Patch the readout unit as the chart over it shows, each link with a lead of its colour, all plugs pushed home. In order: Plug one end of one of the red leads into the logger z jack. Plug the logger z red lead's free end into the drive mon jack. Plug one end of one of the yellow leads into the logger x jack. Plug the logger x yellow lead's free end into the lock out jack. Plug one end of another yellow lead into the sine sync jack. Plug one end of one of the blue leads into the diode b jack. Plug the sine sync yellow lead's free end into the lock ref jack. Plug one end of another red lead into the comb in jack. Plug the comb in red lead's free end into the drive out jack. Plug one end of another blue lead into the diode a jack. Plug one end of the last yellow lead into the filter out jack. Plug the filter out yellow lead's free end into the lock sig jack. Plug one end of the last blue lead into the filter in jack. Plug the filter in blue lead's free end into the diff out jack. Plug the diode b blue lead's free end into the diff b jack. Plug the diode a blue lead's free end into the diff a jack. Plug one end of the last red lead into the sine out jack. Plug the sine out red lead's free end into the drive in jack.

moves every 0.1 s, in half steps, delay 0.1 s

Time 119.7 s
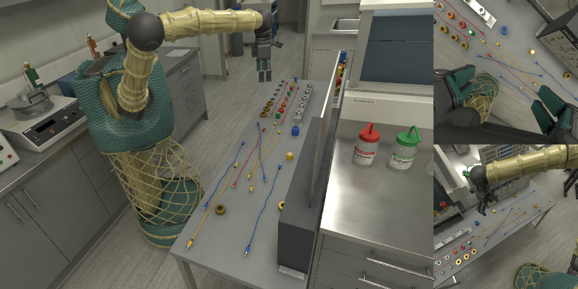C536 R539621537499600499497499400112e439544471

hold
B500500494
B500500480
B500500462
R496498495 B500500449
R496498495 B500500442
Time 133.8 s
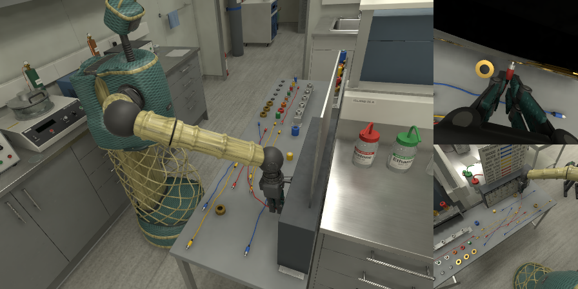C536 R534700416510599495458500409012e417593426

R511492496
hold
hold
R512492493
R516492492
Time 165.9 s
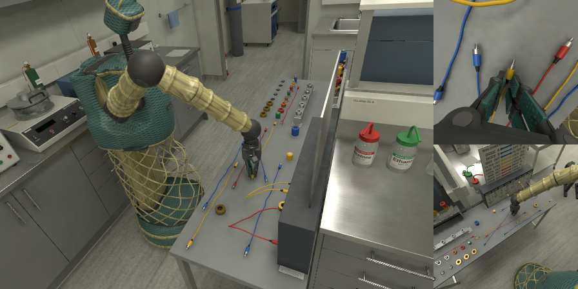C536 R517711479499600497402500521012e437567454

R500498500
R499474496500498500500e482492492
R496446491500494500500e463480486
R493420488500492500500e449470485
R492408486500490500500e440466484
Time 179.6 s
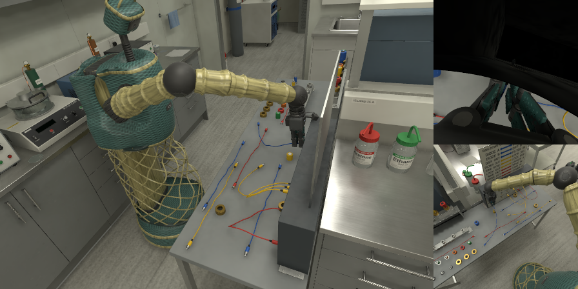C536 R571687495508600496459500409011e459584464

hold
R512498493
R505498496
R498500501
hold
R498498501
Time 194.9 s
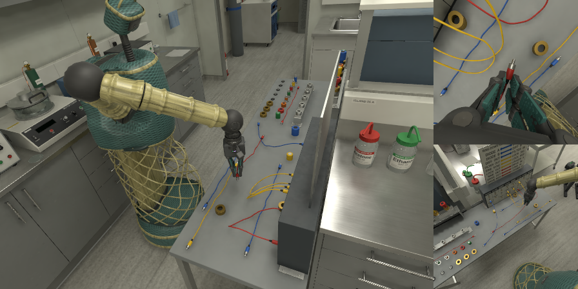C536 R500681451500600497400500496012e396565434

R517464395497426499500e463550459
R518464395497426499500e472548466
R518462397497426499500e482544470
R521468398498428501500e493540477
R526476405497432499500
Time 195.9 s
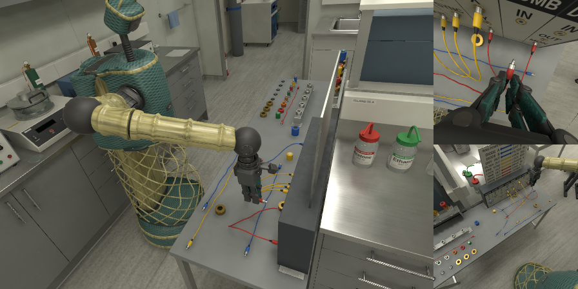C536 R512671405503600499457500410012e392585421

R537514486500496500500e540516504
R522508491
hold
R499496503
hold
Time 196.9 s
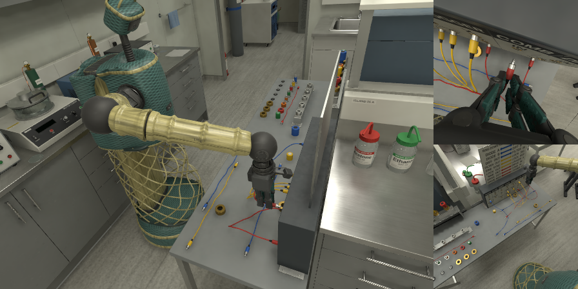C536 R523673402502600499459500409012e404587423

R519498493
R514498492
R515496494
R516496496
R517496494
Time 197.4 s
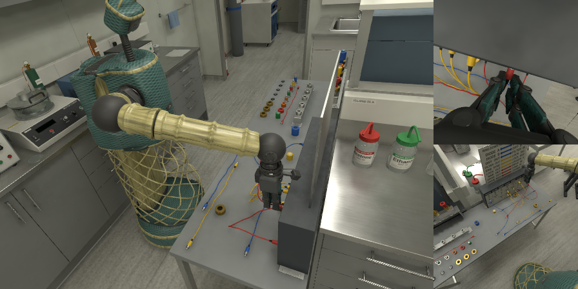C536 R527673400502600500459501409012e410588425

R517496494
R513498495
R513498495
hold
hold
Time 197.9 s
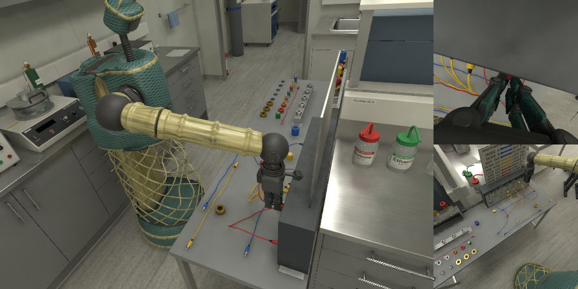C536 R528672399501600500459500409012e413588426

hold
hold
R506500498
R499500503
hold
R499498503
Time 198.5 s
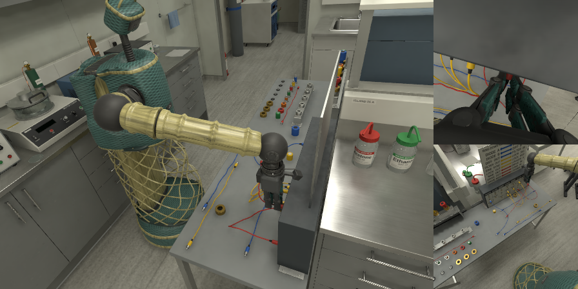C536 R528673400502600499459500409012e412588426

hold
hold
R501498502500500500511
hold
R501498502
R499494503
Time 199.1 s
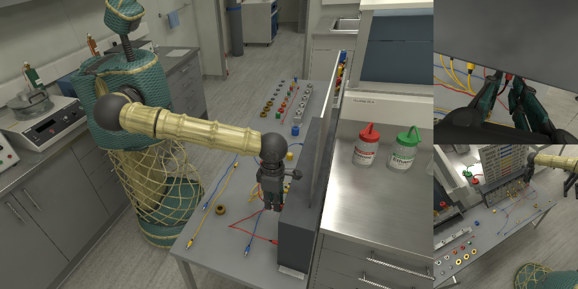C536 R528672400502600499459500409023e411587426

R491476505e486496497
R478460510e470488494
R451460523e441482486
R428472542500494500524
R431488565500478500500
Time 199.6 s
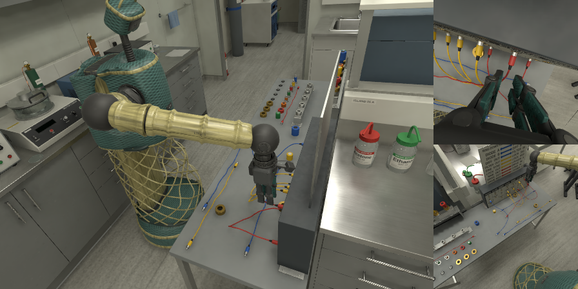C536 R521666403503600499459500409023e404585424

R453498584500460500500
R486506597500444500500e481500495
R510510603501432502500e511504500
R520512604501428502500e528504506
R526514601500428500500e536502510
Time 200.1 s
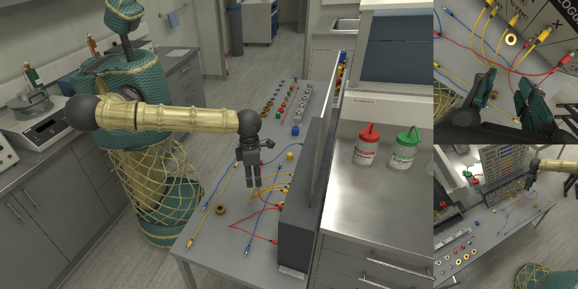C536 R514666427503600500505500400047e393583422

R525514600500428500500e538502511
R525512600502428499500e541502512
R525514604502428499500e544504513
R526518601499430498500e549504516
R527526603499428498500e556508517
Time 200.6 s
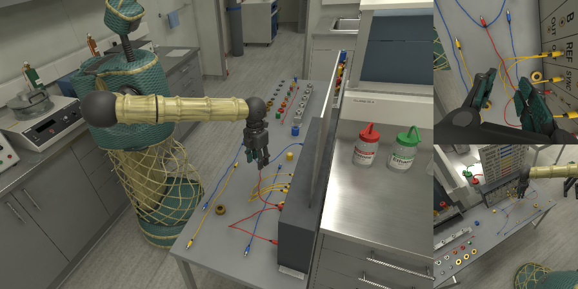C536 R521670454502600502567500426047e404583425

R527536605502428499500
R527546603502432499500
R526554601502436499500e569520525
R522558590502444499500e564526522
R517562573500454500500e557528521
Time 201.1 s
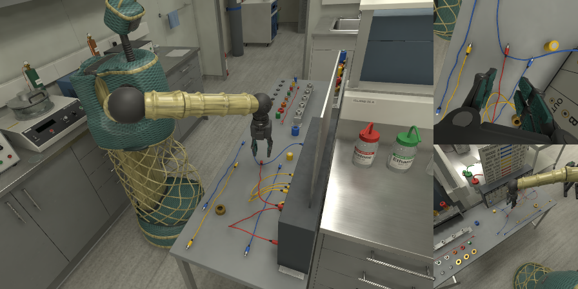C536 R529682482500600503598500481047e422586431

R512554543500474500500
R504544516502490499500
R501524502
hold
R500500500
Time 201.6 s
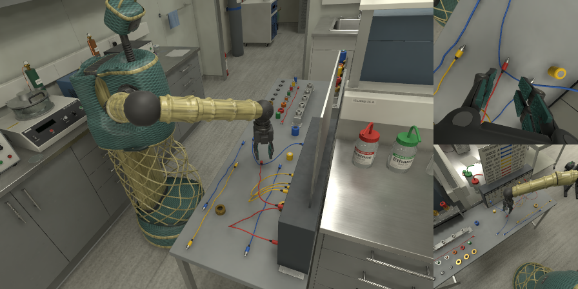C536 R531694489500600504600500498047e431591434

hold
R498494501500500500476
R497472499
R497444499
R496420500e478472500
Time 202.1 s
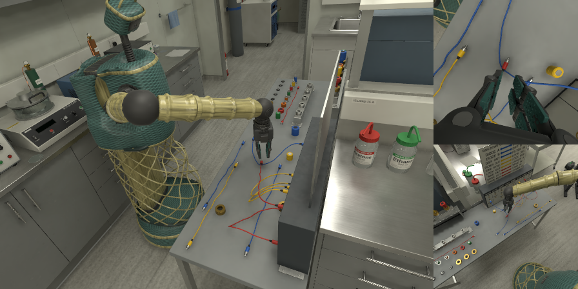C536 R531690489500600504600500498022e430590434

R496410501e477470500
R498414501e477470502
R498430501500502500524e485474506
R501458502500506500500e493484505
R502486506500510500500e500492504
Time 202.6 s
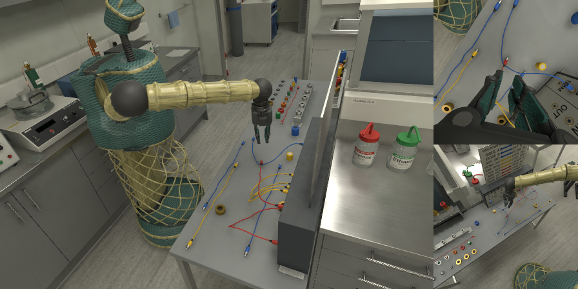C536 R530669489501600504600500497027e424582435

R500508504500516500500e503498503
R494524502500520500500e503502501
R492542501500524500500e504506499
R490554502501526502500e508510499
R494550502500520500500e508510499
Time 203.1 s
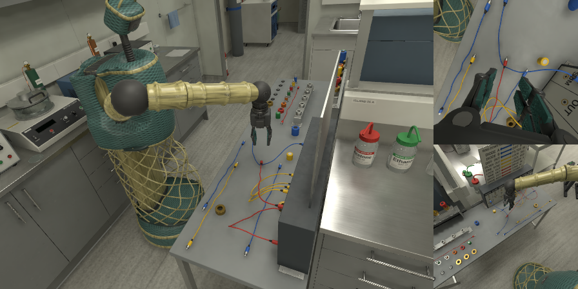C536 R529675489501600504598500479047e424582435

R496542501500512500500e508512499
R496546501500510500500e510516498
R496556501500508500500e515518499
R498558501500506500500e515520499
R500546500e513516499
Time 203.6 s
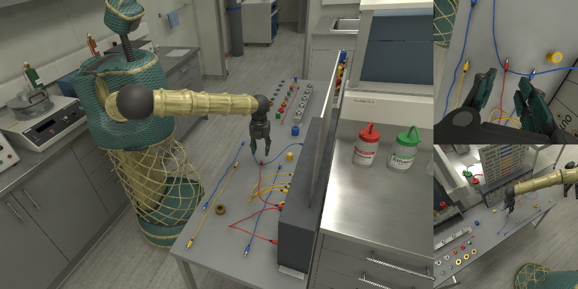C536 R528689490501600504595500468047e427586435

R498526501e508512499
hold
hold
hold
hold
R501512502488490502476
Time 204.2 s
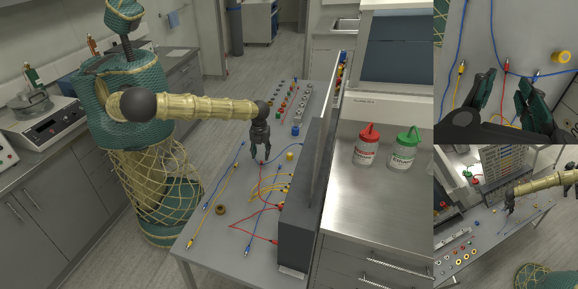C536 R528694490501600504594500467047e429588434

R499528503477480507500
R500544506475478507500
R501554504478482504500e548502535
R500552500487490501500e533512519
R497546499e520518507
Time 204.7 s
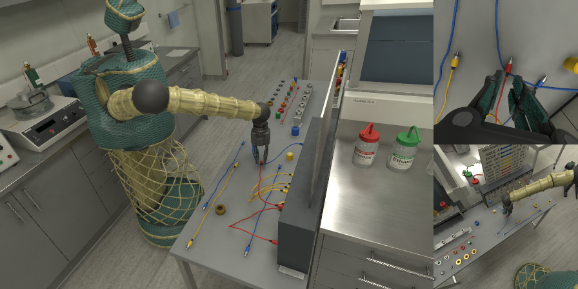C536 R528702490497599487598500481023e438586442

R498530501e511514502
R499518503500500500477e509512501
hold
R500502500
hold
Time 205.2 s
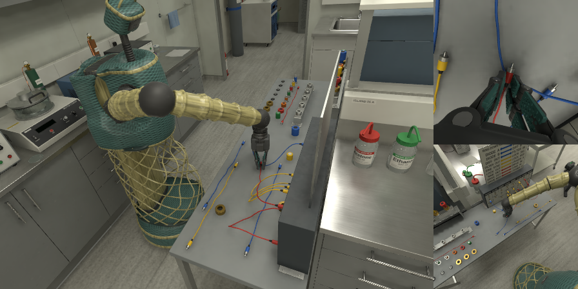C536 R527710490497599486598500483012e441589443

R502498499
R500474496500504500500
R496444491500506500500
R494418490500508500500e464466490
R493406488500512500500e459466488
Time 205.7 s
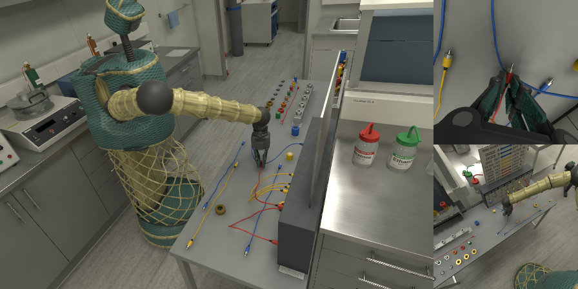C536 R527704489497599486598500480011e439586442

R494404483503514501500
R493406477503514501500
R487414456504524499500e445474480
R481428432504536499500e437486469
R472452406506548498500e429500459
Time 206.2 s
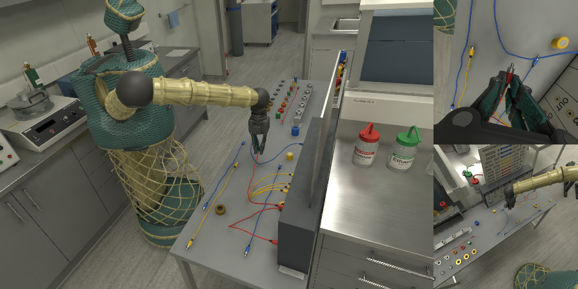C536 R525679482496599488594499466011e426577439

R469476390507556497500e427510455
R466488384507558497500e425516456
R466490383505558496500e427518460
R465490385504558494500e427520461
R466490383504560494500e429520465
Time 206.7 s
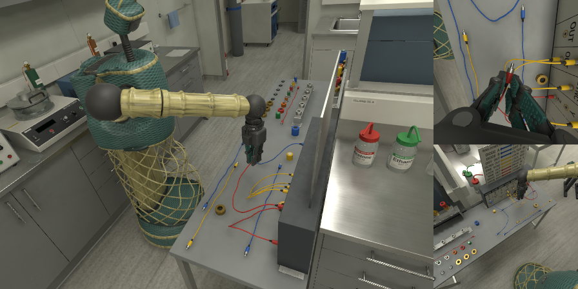C536 R516671453496600497565500424011e405580427

R466490384502558495500e435520471
R466490384502558493500e437520475
R466488383500558494500e438520477
R466490384500558494500e447520480
R473498386499558492500e455520483
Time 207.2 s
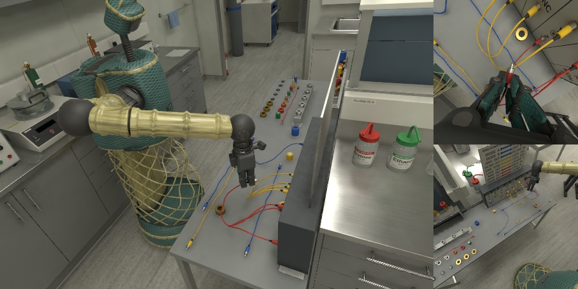C536 R507668420502600501515501401011e387586419

R479508388497556493500e467520487
R492528400498550494500
R510550419498542494500
R528570449497528497500
R539576474497516497500e555516503
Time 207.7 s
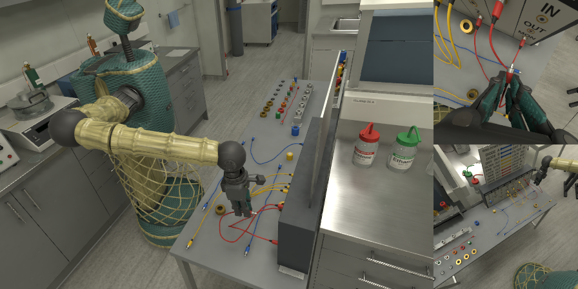C536 R503674392508600498467501406011e381592416

R543558488497508499500e553518503
R536536493497502499500
R520516497
R507504502
hold
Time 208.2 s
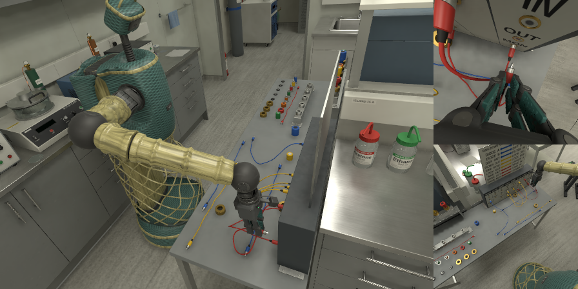C536 R511688387509600496459500409011e393595416

hold
hold
hold
hold
hold
R518494497498500494500
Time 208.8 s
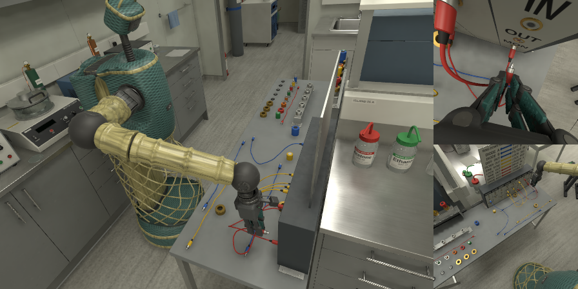C536 R511688387509599496459500409011e393595416

R536490493496500489500
R536492493495500491500
R527496492496500495500
R519498493
R513496495
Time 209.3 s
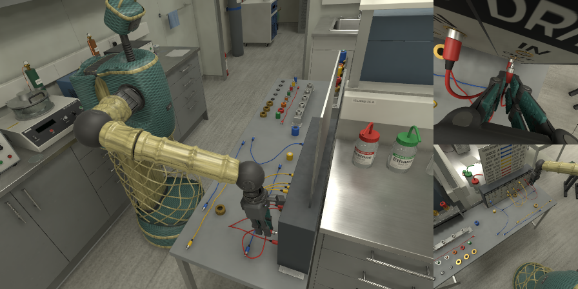C536 R518687385515599493459500409011e397595418

R508494499
R504494500
R504492500
hold
R506492500
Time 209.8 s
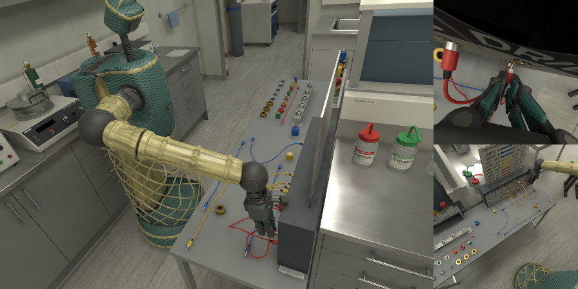C536 R520686384514599494459500409011e400595418

hold
hold
R508490499
R512490498
hold
hold
